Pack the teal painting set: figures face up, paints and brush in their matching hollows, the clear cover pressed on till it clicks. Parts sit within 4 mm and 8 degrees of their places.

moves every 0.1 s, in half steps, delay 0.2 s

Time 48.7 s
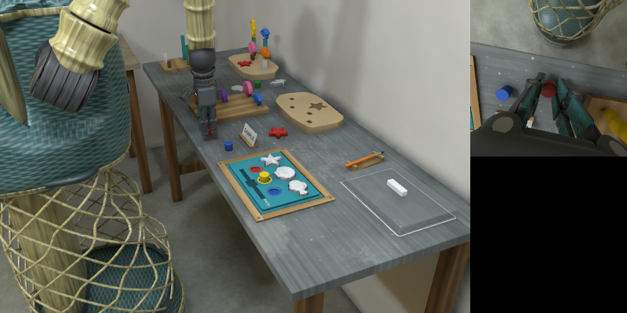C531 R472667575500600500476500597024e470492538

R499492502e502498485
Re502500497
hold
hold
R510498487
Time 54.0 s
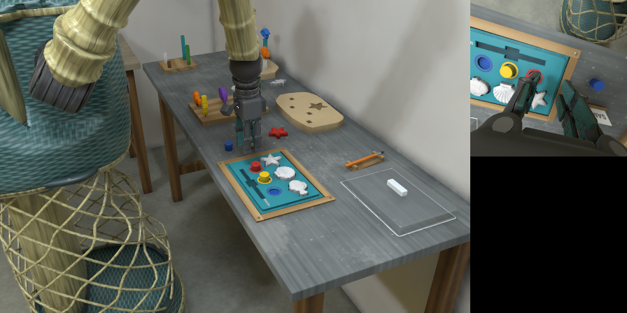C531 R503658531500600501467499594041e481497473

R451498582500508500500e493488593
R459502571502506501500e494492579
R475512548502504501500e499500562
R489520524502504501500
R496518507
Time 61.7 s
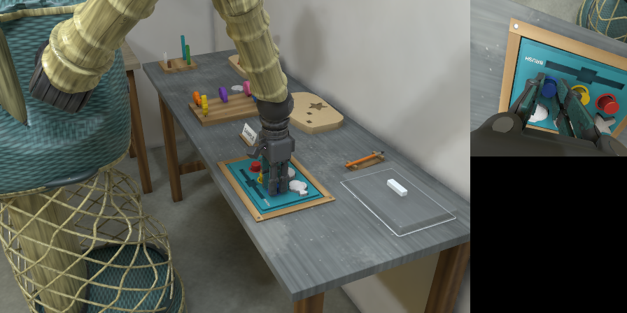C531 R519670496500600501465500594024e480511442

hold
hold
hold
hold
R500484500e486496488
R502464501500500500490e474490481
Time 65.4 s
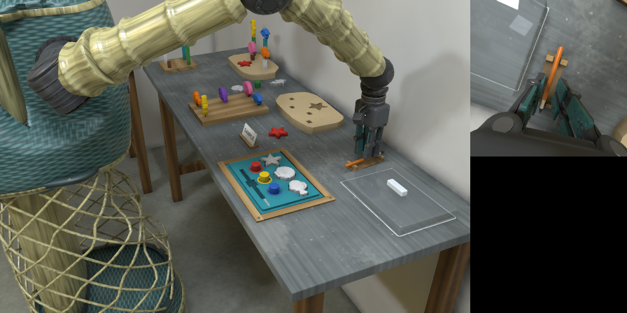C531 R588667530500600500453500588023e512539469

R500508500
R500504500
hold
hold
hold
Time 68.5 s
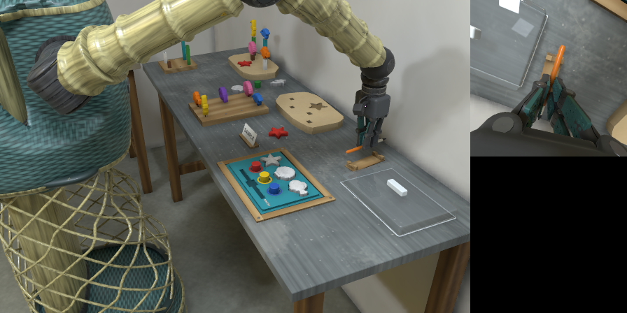C531 R587661530500600500455500589008e509534467

R400496473500558500500
R394496472501562503500e450432499
R392496471501562503500e450432504
R391496470499564502500e449430517
R390494472499564502500e446428529
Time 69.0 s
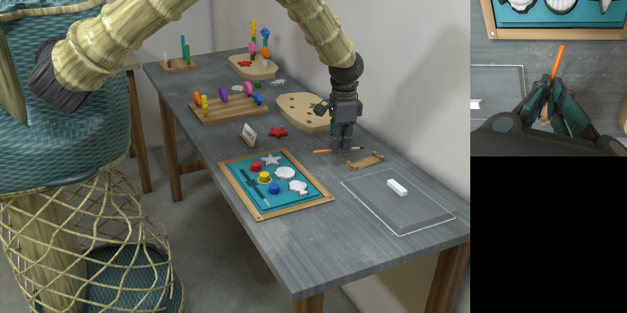C531 R564660524501600500499500600008e498518466

R390496472500564500500e446432538
R391496470502564501500e446434545
R392496471501562503500e448440551
R392496471499562502500e449446554
R393498474499562502500e452452556
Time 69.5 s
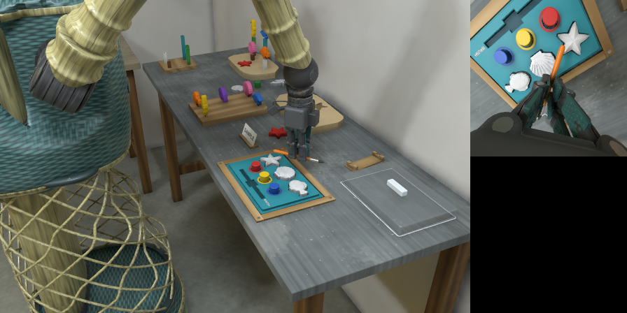C531 R534659515501600501556499583008e483498474

R404504475499558502500
R418514479499548502500
R448524486501530503500
R478528494502514501500
R494524499
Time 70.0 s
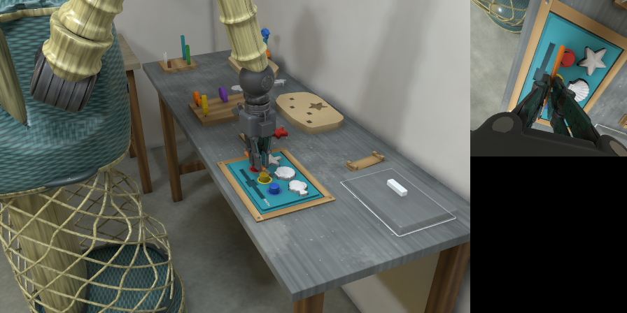C531 R507660508501600500591500541008e472487490

R498514499
R500504500
R500502500
hold
hold
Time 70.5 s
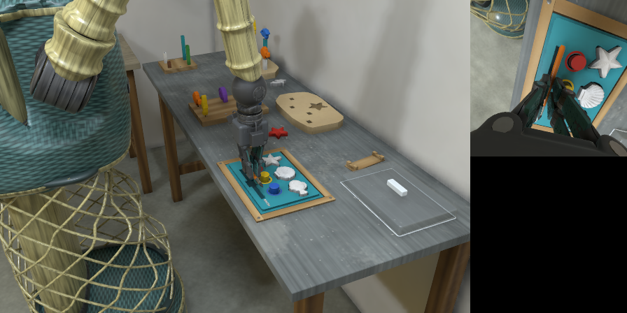C531 R504664507500600501594500535008e476490493

hold
R498512499
R499524497498502499500
R500528496
R501524498500500500500
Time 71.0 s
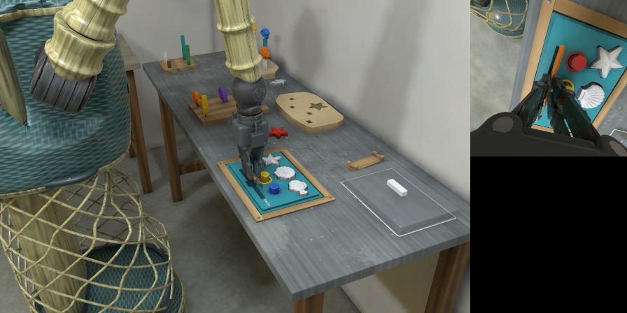C531 R504665507500600501593500535008e477491493

R498516499
R500510500
R499506502
hold
hold
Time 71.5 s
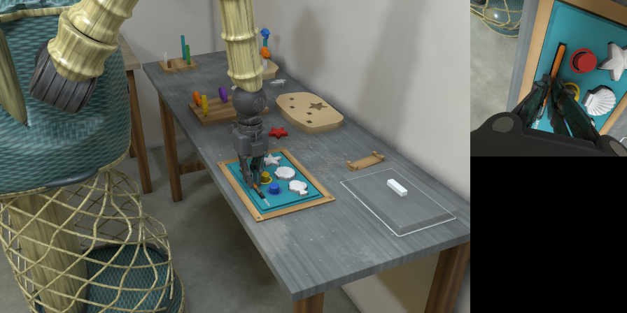C531 R504671506500600500594500535008e483495497

R499500502500500500510
R499500502500500500506
hold
R498502499
hold
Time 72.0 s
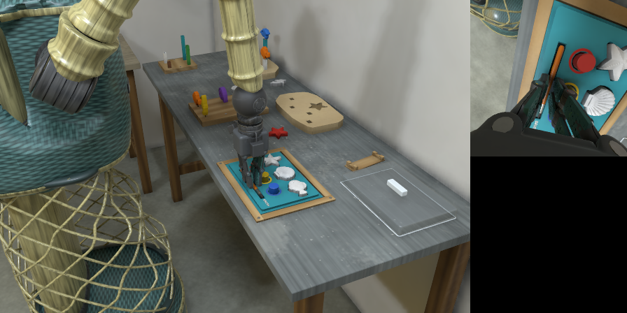C531 R504671506500600501594500535012e483495497

hold
hold
hold
R500488500
R503470499500500500518
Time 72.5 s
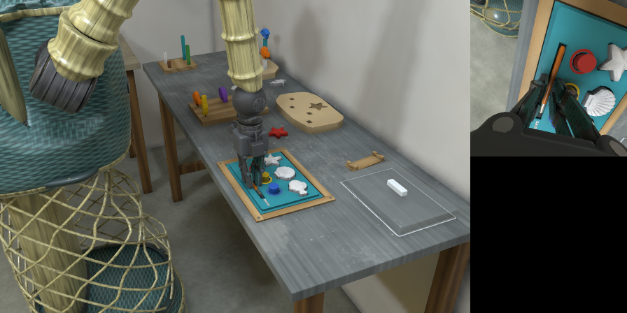C531 R504671506500600501594500535014e483495497

R516450496
R537440491e455470442
R568452486e476488433
R592472479e502510436
R602484475e516522444
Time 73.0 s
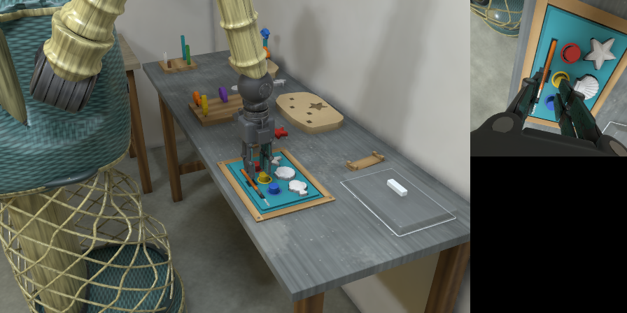C531 R510660505500600501594499535032e475489489

R601486477e521526452
R602484478498500499500e524528458
R602486478
R602488478
R602488478
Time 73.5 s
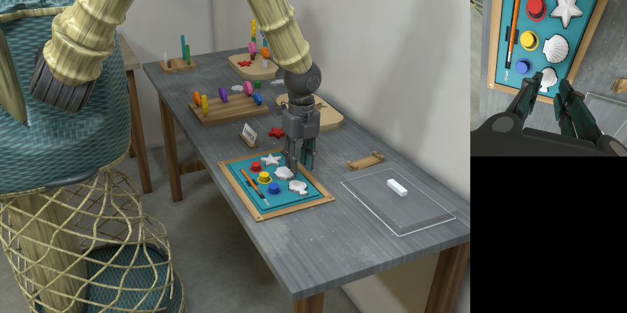C531 R538656498500600500594500535032e478494473

R600486479e532538472
R600486479
R601488477
R602488478
R602486478e536548489
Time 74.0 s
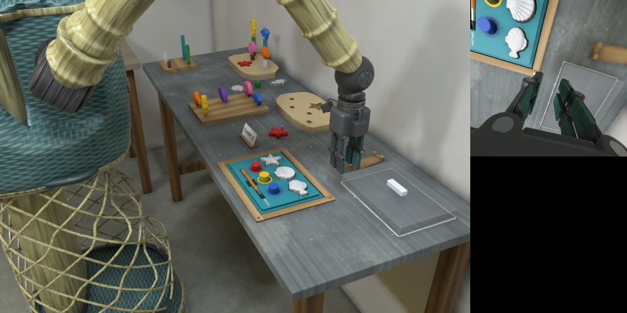C531 R566652492499600500594500535032e487505466

R600488479e538550490
R585502480
R570514487499498497500
R541522493
R517522498
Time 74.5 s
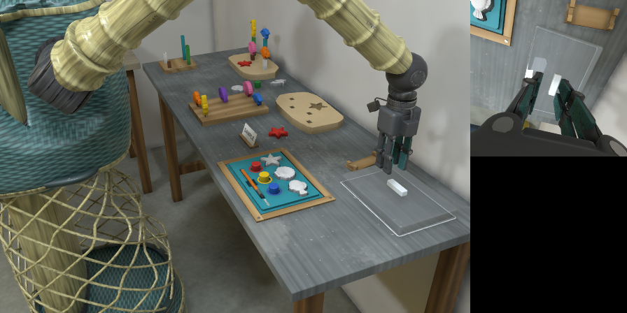C531 R592651486499600500594501535032e498518464

R504518500
R501510503500500500500
R499504502
hold
hold
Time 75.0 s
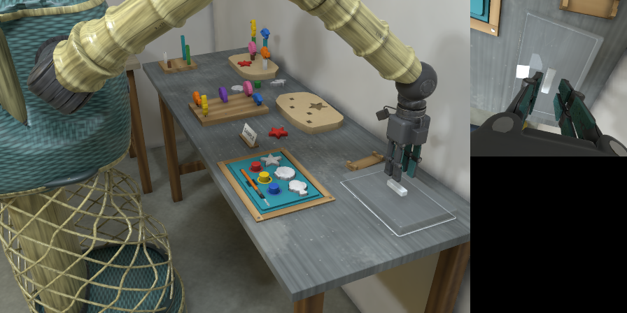C531 R596656486500600500593500536032e502524465

hold
R499500502
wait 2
R500510500
R500522500500502500500
R500536500
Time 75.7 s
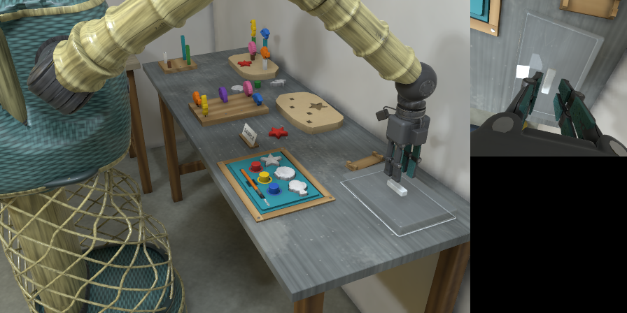C531 R596656486500600500593500536032e502524465

R501540498e514524496
R498532499
R498522499
R499514502
R501508503
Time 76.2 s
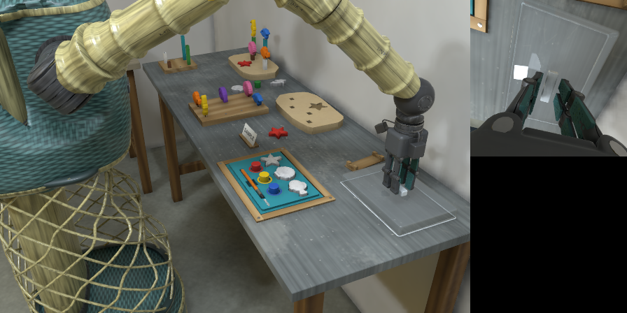C531 R596665485500600500594500535032e505529465

hold
hold
hold
R497498501500500500479
hold
hold
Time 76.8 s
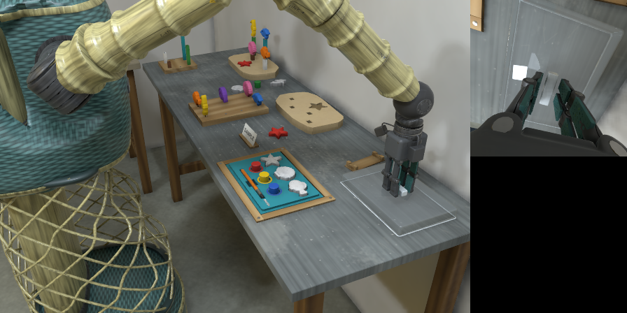C531 R596667485500600500594500535032e506530466

hold
hold
hold
hold
hold
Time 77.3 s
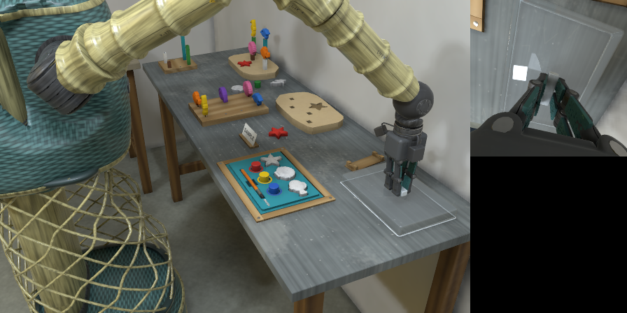C531 R596667485500600500594500535017e506530465

R500494500
R500484500
R499468502
R499454502
R499452502
R499464502
R500478500e492492493
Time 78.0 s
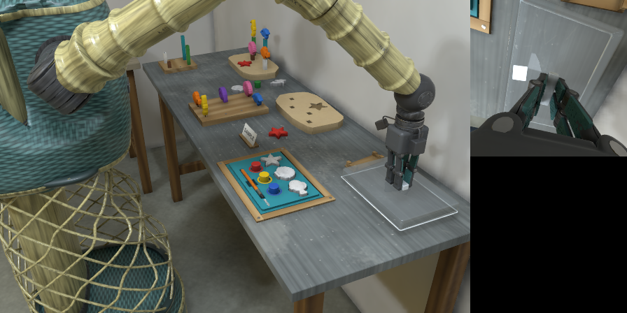C531 R596662485500600500594500535017e504526465

hold
R500498500
hold
hold
R485496505
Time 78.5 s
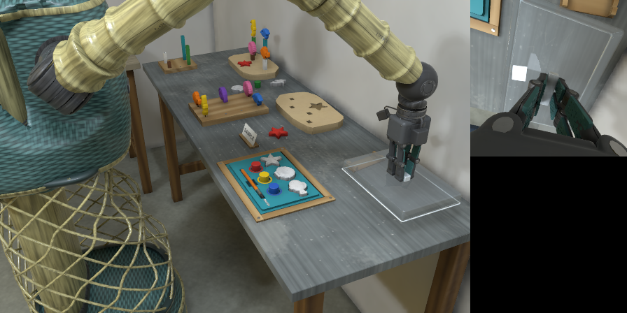C531 R596656485500600500594500535017e502524464

R468494512
R442488520
R420486528
R406484532e456442505
R401484536e453442506
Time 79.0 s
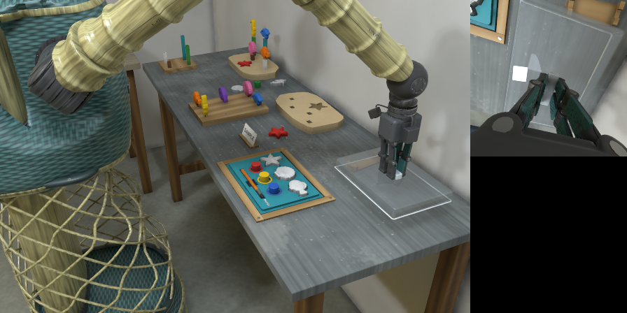C531 R589655488500600500594500535017e499519465

R400486535e454442513
R398488534e453446517
R397488536e454448520
R397490536e454452524
R399490537e456454525
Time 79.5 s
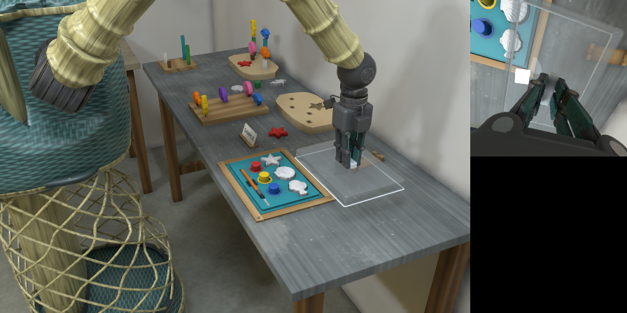C531 R562651496500600500594500535017e486503469

R399492537e456456528
R399492537e455458530
R400494535e456462533
R410502532e468470532
R428512526
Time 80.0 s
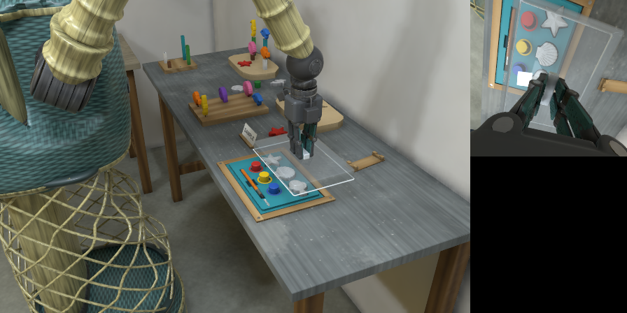C531 R534649506500600500594500535017e474490477

R456524516
R482526508
R496522502
R500512500
R500504500501498498500
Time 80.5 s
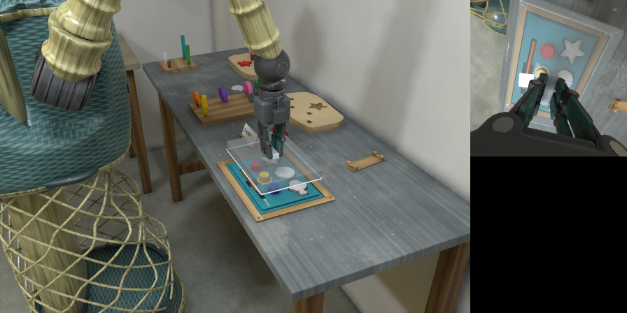C531 R518653511500600500594500535017e471486486

hold
hold
hold
hold
R499512502
R501524503500502500500
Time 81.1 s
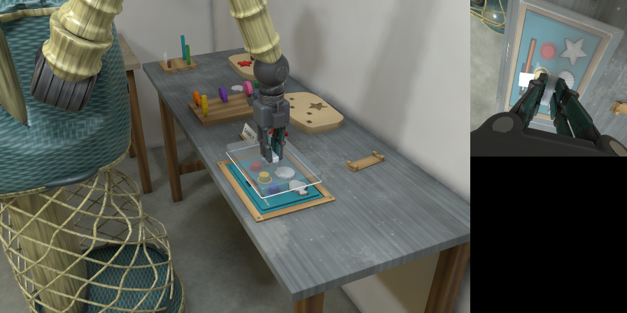C531 R518654511500600500593500536017e472487486

R502532501
R502534501
R500530500
R498522499
R497514501
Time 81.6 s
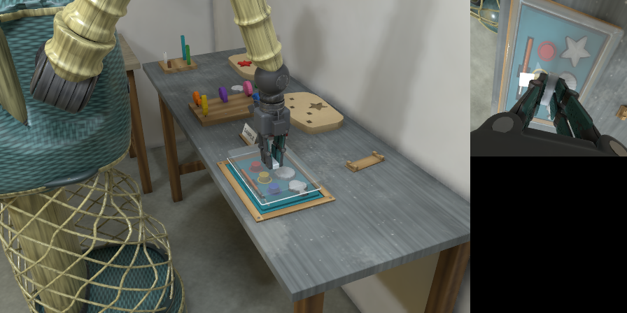C531 R518661512500600500594500535017e478491490

R499508502
hold
R500500500
hold
hold
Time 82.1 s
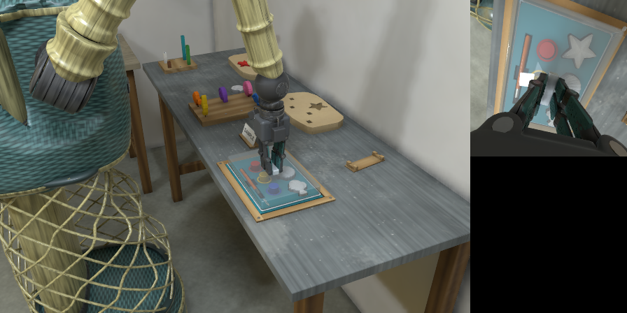C531 R518665512500600500594500535017e481493492

hold
R500504500
R500510500
R500514500
R500518500
R500524500
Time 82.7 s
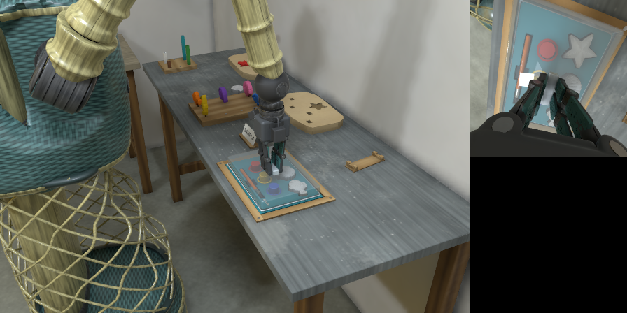C531 R518665512500600500594500535017e481494492

R500528500
R500530500
R500532500
hold
hold
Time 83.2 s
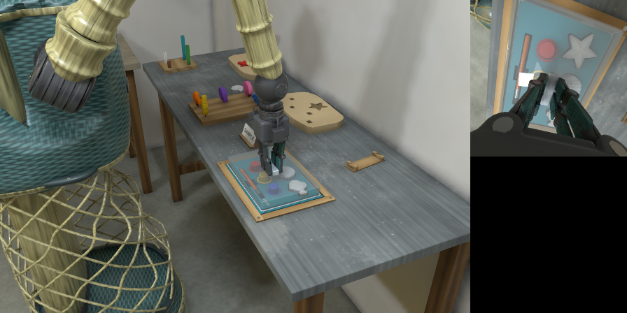C531 R518665512500600500594499535018e482494493

hold
R500522500
R500512500e508508498
R500504500e501502494
R500496500e497498494
R500492500e496496491
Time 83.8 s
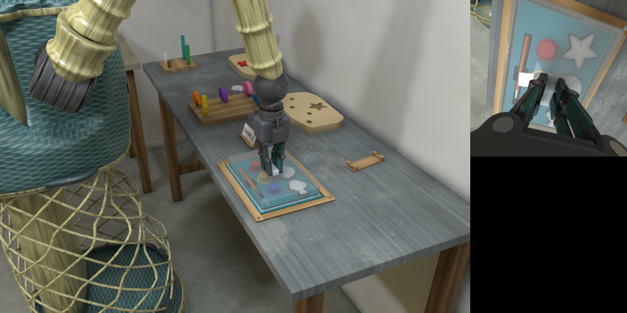C531 R518665512500600500594500535017e481494492

R500490500e495494493
Re497496498
hold
hold
R499504502
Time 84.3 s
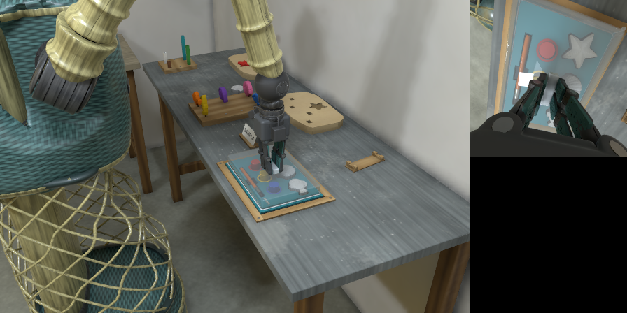C531 R518664511500600500594500535017e480493491

R499508502
R500506500
R500502500500502500513
hold
R498502499500500500500
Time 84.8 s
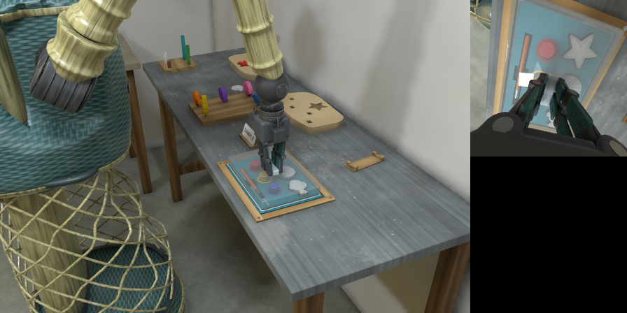C531 R518665512500600500594500535018e481494492

hold
R500498500
R500486500
R499468502
R497442501e453466466
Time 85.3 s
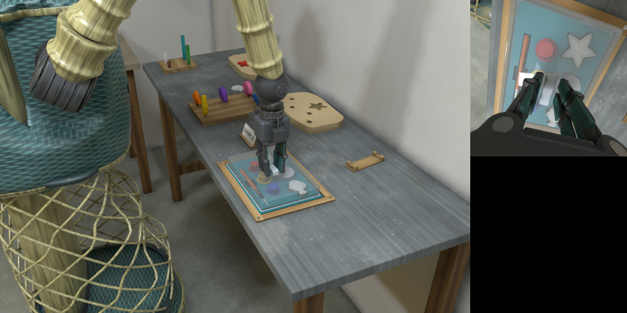C531 R518665512500600500594500534030e481494492

R498420499
R498410499
R499414502
R501434503e447474468
R502458501
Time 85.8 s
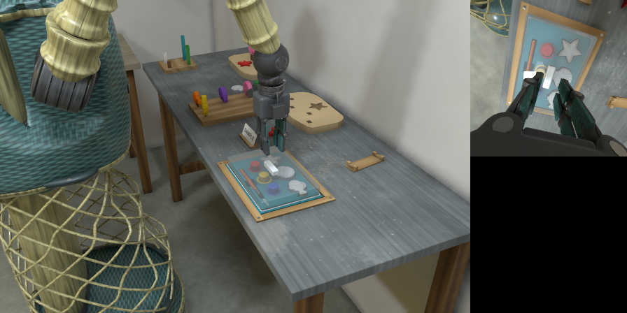C531 R518646511501600500594499534030e467484484

R501480498
R500494500
hold
hold
hold
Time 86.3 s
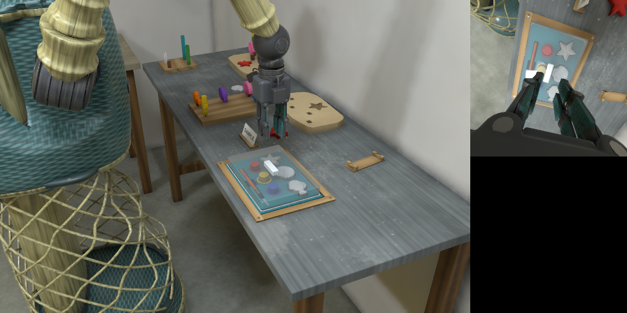C531 R518638511500600500594500534030e458480479

hold
hold
hold
hold
hold
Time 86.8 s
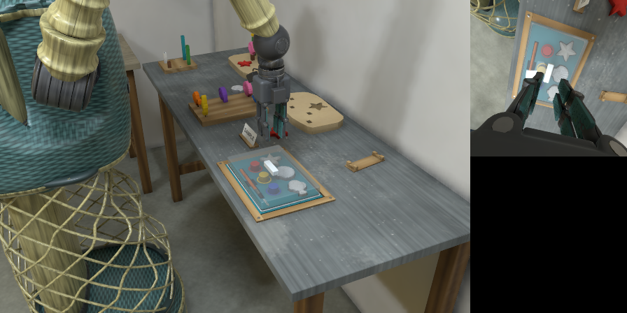C531 R518638511500600500594500534030e458480479

hold
hold
hold
hold
hold
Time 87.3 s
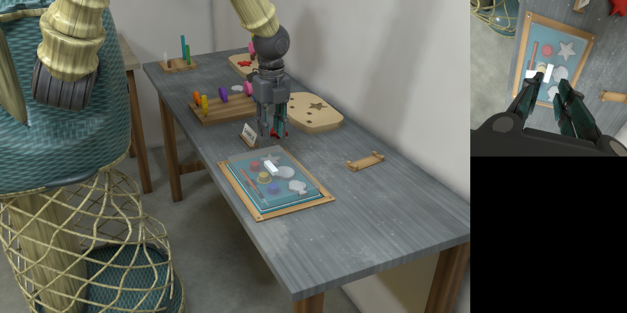C531 R518638511500600500594500534030e458480479

done
